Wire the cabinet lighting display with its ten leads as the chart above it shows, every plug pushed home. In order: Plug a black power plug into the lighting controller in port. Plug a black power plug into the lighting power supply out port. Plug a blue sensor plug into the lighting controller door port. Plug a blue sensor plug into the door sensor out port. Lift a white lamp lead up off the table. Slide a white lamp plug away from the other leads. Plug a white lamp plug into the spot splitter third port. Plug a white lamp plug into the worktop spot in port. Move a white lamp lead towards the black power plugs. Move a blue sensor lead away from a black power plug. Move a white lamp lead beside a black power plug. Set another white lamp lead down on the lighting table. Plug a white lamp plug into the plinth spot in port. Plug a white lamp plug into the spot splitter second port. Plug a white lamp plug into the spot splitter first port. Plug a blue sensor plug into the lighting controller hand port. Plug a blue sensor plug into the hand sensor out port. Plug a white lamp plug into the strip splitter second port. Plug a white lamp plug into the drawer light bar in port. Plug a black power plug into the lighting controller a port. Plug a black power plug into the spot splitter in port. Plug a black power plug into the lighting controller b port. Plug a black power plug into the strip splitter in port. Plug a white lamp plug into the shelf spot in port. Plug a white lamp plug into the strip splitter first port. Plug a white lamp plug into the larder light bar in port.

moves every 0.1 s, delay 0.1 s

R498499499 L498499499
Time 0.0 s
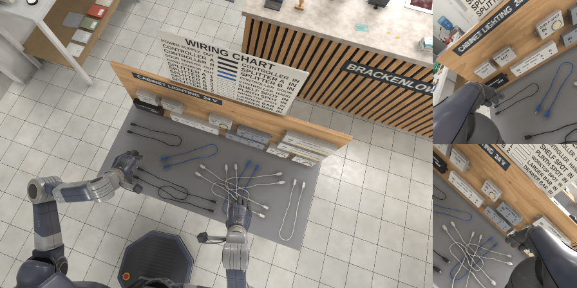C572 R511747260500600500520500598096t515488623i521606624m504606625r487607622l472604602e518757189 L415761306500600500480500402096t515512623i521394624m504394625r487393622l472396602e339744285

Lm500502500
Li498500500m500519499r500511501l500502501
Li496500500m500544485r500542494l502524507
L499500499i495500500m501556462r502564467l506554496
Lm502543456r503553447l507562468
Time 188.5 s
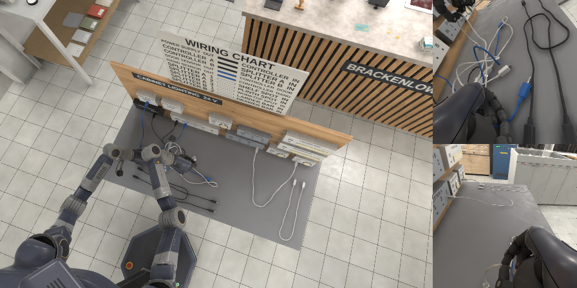C572 R466821332533587537574500433000t518538606i520550608m507545563r490543556l478542551e450789258 L402852336500600500400500494000t517461607i519448608m506456574r490460566l479461559e334808274

Lt501496498i501504498m500500499r500500499l500500499
Lt501494496i501506496m500500497r500500497l500500497
Ll501500497
Lm500500497r500500497
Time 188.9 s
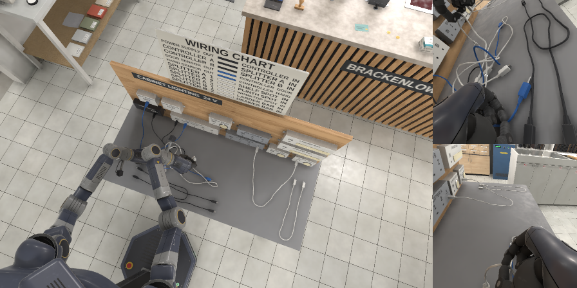C572 R466822332533587537574500433000t518538606i520550608m507545563r490543556l478542551e450789258 L402852336500600500400500494000t517461607i519448608m506456572r490460564l479461557e334808274

Lm500500497r500500497l501499498
Lm500500497l501500498
Lm500500497r500500497l500500498
Lm500500497r500500497l500500498
R503500497 L500497499m500500497l500500498
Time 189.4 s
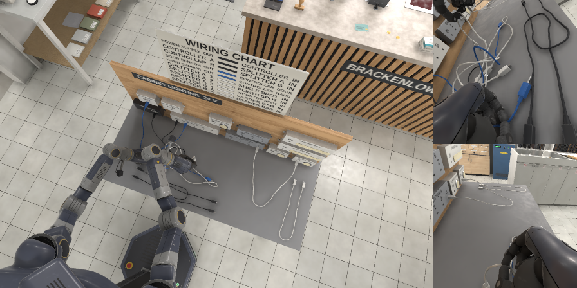C572 R466822332533587537574500433000t518538606i520550608m507545563r490543556l478542551e450789258 L402852336500600500400500494000t517461607i519448608m506456568r490460560l479460555e334808274

R506501496 L500493499m500500497r500499497l500499498
R507501495 L501485500m500500497l500499498
R507500495 L500479501m500499498
R507500495 L500474503500505500500m500499498r499499499l500499499
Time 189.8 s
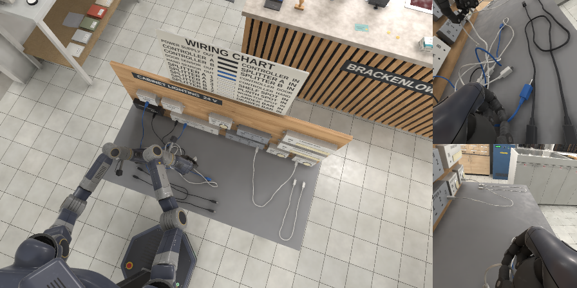C572 R468822331533587537574500433000t518538606i520550608m507545563r490543556l478542551e452791257 L402848336500600500400500494000t517461607i519448608m506456564r491459557l479459552e334807275

R507501495 L499470506500510500500
R507501495 L499469509500513500500r499499499
R507501496 L499471512500514500500r500498499e504473527
R507501496 L499472514500514500500e507470528
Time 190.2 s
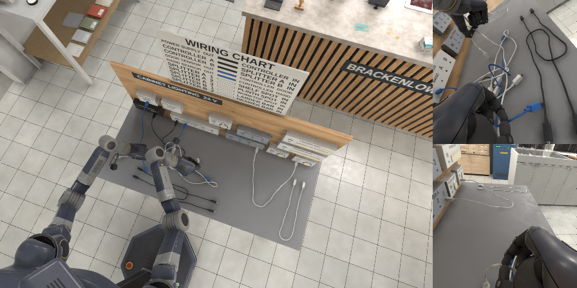C572 R471823330533587537574500433000t518538606i520550608m507545563r490543556l478542551e454793256 L401836340500600500400500510000t517461607i519448608m506455563r490458556l478459551e335798285

R507501495 L498472515500514500500
R507501494 L498472516500515500500
R507501495 L498473517500515500500
R507501495 L499477515500513500500
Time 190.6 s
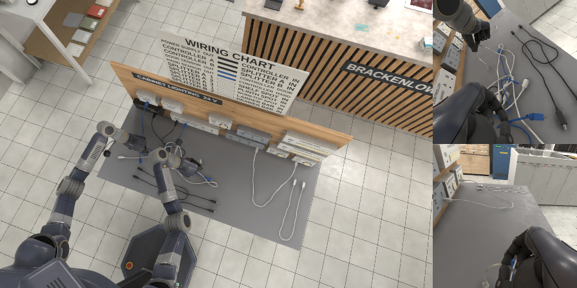C572 R474823328533587537575500433000t518538606i520550608m507545563r490543556l478542551e456795254 L400824348500600500405500532000t517461607i519448608m506455563r490457556l478459551e340784296

R507501495 L499482512500510500500
R505500497 L499489506500506500500
L500495501
R500499498
